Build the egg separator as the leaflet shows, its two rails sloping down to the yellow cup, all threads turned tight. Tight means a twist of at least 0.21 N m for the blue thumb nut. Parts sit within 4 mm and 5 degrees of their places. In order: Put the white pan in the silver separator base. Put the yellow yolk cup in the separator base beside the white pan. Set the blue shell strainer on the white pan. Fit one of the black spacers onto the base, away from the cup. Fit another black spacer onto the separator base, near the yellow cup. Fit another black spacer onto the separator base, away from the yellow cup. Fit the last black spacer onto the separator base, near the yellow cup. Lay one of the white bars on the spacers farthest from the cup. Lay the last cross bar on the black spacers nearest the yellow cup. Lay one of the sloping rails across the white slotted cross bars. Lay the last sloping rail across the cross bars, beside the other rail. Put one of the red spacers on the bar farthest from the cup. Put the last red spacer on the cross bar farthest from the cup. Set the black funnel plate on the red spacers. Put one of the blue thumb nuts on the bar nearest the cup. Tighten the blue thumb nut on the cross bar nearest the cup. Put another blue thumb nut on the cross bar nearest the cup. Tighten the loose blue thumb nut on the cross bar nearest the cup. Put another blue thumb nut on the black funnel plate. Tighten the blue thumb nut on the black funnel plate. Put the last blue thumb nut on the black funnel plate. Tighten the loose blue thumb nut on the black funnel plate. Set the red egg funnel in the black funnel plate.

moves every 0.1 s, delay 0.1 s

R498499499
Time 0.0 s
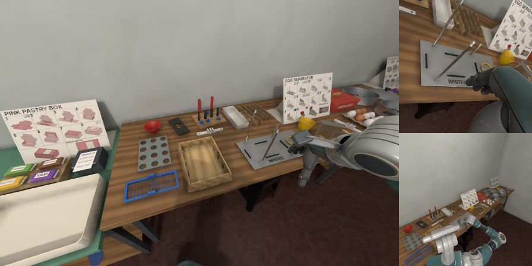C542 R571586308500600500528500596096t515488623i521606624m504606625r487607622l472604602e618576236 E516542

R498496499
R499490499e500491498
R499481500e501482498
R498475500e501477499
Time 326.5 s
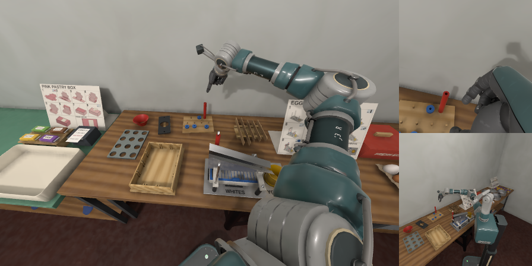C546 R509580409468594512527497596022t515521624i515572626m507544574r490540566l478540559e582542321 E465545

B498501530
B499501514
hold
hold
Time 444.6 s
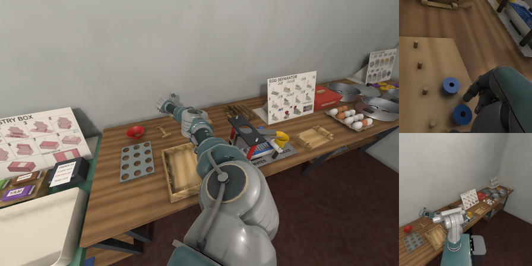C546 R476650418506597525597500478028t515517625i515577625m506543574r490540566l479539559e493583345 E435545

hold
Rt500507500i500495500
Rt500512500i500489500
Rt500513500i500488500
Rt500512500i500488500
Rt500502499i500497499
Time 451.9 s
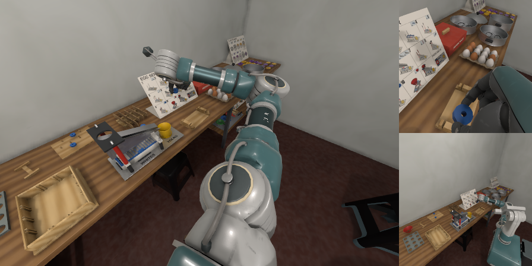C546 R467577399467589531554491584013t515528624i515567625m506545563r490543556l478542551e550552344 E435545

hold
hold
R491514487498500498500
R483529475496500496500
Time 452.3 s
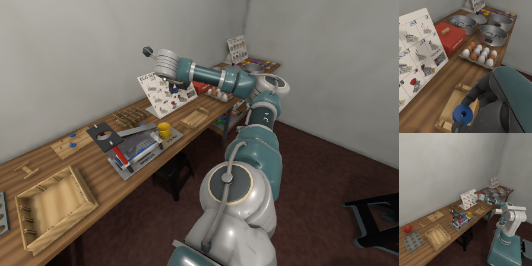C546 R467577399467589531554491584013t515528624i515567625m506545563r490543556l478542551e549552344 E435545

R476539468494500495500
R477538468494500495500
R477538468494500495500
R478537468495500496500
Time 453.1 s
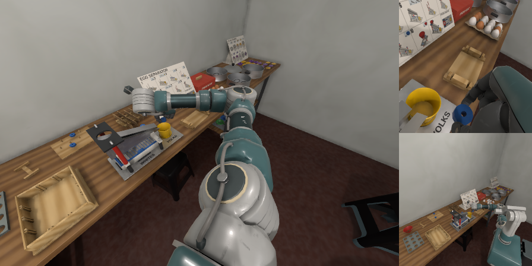C546 R451606376477596518554497584013t515528624i515567625m506545563r490543556l478542551e531565350 E435545

R493521488
R497518493499500499500
R500515497
R500513498
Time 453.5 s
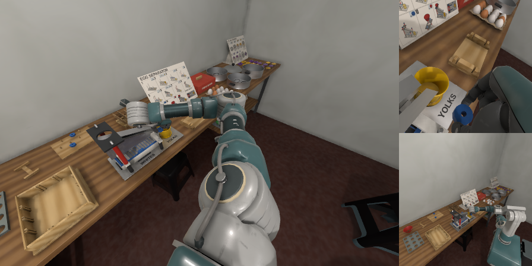C546 R448616370480597515554498584013t515528624i515567625m506545563r490543556l478542551e525569350 E435545

R500511499
R500510499
R501506499
hold
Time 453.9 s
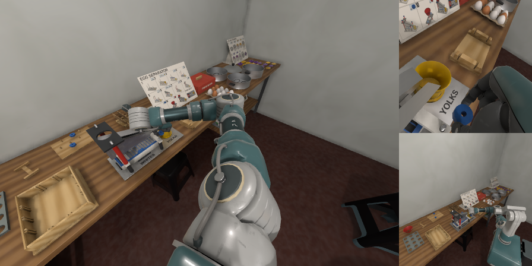C546 R447621370480597514554498584013t515528624i515567625m506545563r490543556l478542551e525571350 E435545

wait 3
R500499499
R499499499
hold
hold
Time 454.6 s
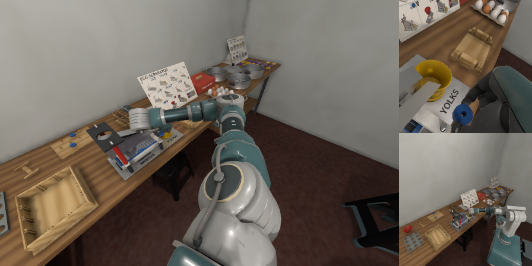C546 R447622371480597514554499584013t515528624i515567625m506545563r490543556l478542551e525571350 E435545

hold
R498502498
R495504497501500500500
R494506497
R495505498
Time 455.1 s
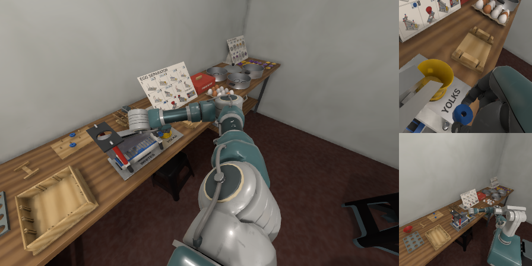C546 R446623370480597515554498584013t515528624i515567625m506545563r490543556l478542551e523572350 E435545

R496504498
R496503497
R496503497
R496503498
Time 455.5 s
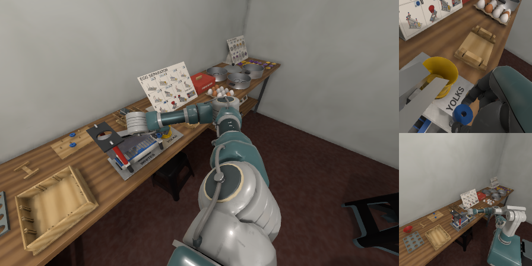C546 R444625370480597515554498584013t515528624i515567625m506545563r490543556l478542551e521573350 E435545

R497502498
hold
R500499498501500501500
hold
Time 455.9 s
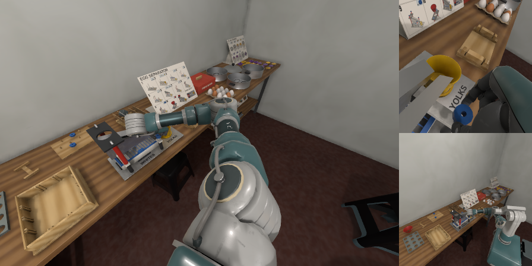C546 R443626370480597515554498584013t515528624i515567625m506545563r490543556l478542551e520574350 E435545

R501499499
hold
R500501499
R500502499
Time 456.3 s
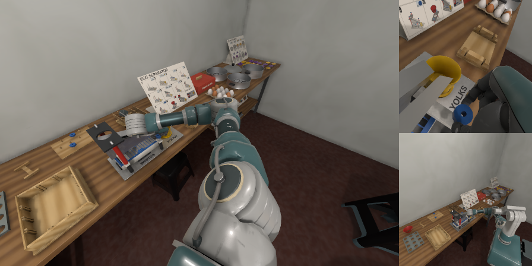C546 R443626370480597516554498584013t515528624i515567625m506545563r490543556l478542551e520574350 E435545

R500502499
R501502499
R501502498
R501503498
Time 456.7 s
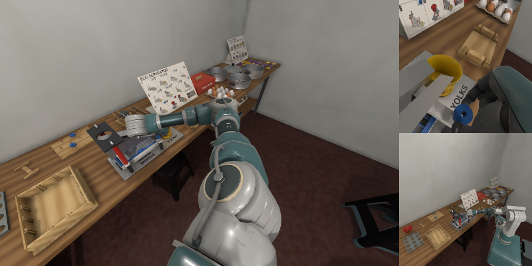C546 R443627370480597516554498584013t515528624i515566625m506545563r490543556l478542551e520575350 E435545

R501504499
R500504499
R500503499
R501504499
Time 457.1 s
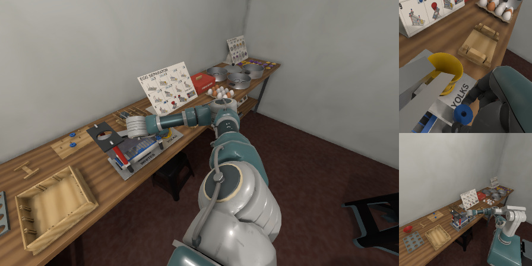C546 R443629370480597516554498584013t515528624i515566625m506545563r490543556l478542551e520575350 E435545

R501504499
R501503499
R501499499
Rt499513496
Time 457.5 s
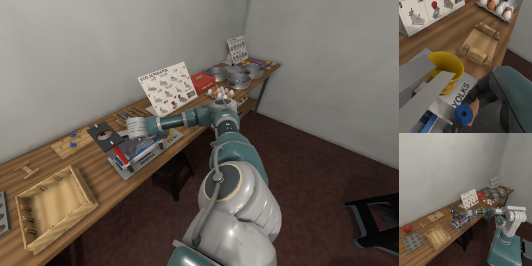C545 R443630370479597516554498584013t515528624i515566625m506545563r490543556l478542551e520575350 E435545

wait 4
Rt500510498i502490498
Rt500503499i501497499
Rt500499500i500501500
Rt500499500i500501500
Rt500499500i500502500
Rt500498500i500502500
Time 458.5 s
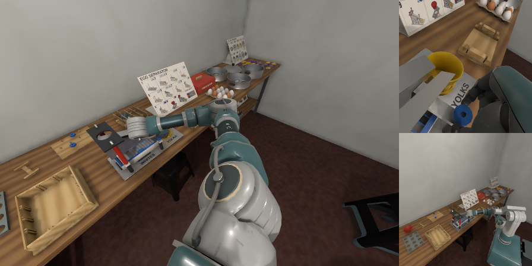C546 R443630370480597516554498584017t515525624i515568625m506545563r490543556l478542551e520575350 E435545

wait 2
R499499499i500501500m500499502r500499502l500499501
R497499499m500499505r500499504l500499504
R495498500i500501500m500500506l500499503
R492498503m500500506r500499506l501499505
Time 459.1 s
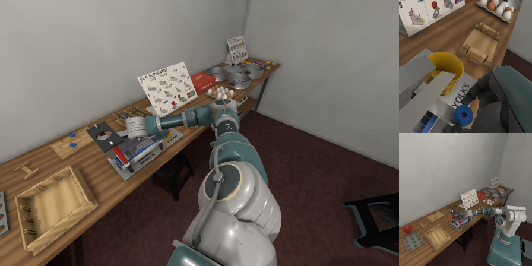C546 R442630370480597516554498584019t515523624i515570625m506544565r490542558l478541552e520576350 E435545

R490498505m500500502r500500504
R493499503m500500502r500501503l500500503
R497499501m500500502r500500502l500500502
R500499499
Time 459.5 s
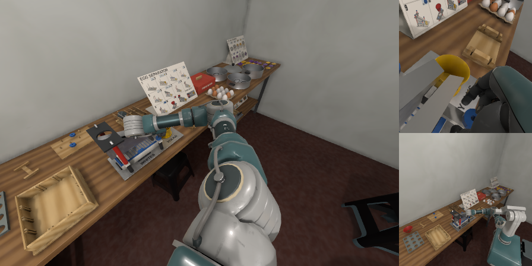C546 R439629372480597515554498584019t515523624i515571625m506544570r490542563l478540557e517577350 E435545

Rm500500502
Rm500500503r500499502l501499501
Rt500505500i500495500
hold
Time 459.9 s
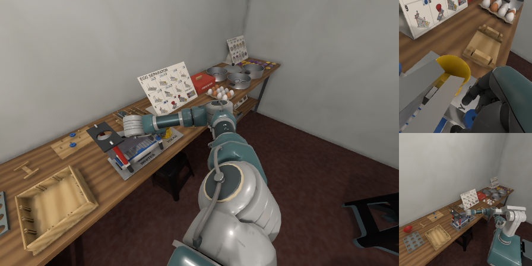C546 R439629372480597516554498584019t515523624i515571625m506544574r490541566l479539559e517577350 E435545

Ri500495500
R500499497t500502499i500497499
R499499494t501507498i501492498m500500498r500500498l500501498
R498499491t500501500i500499500m500499500r500500499l500501500
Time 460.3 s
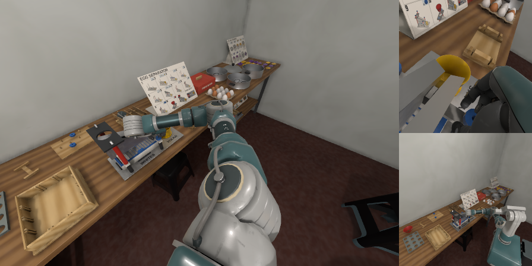C546 R439629371480597516554498584010t515529624i515564625m506544574r490540566l479539559e517577350 E435545

R501499490t500504499i500496499m500500499r500500499l500500499
R506500490t500508498i501492497m500500497r500500497l500500498
R511500490t501510497i502487496m500500497l501500497
R515500488m500500497r500500497
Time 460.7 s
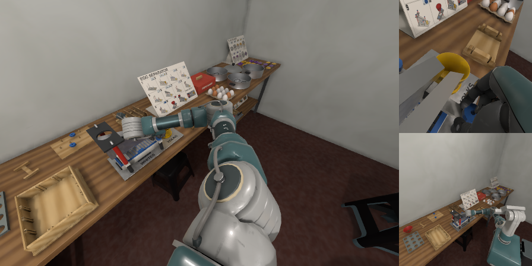C546 R439629369479596516554498584002t516536622i517563625m507544572r490540563l478539557e517577349 E435545

R518500485t500503500i500488497m500500497r500500497l501501498
R520500483t498488504i497501501m500500504r500501503l500499503
R522500488t497486504r500500505l500499503
R521501500t495487503i497493498
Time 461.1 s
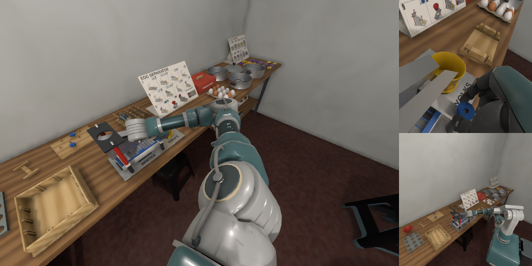C546 R445629365479596516553497585010t517533624i517573627m507543572r490540563l479539557e522575348 E435545

R508501512t499496501i499492498l500500502
R495502514t500501499i499498499
R488501510t501503499
R488499508t503505499i500501500
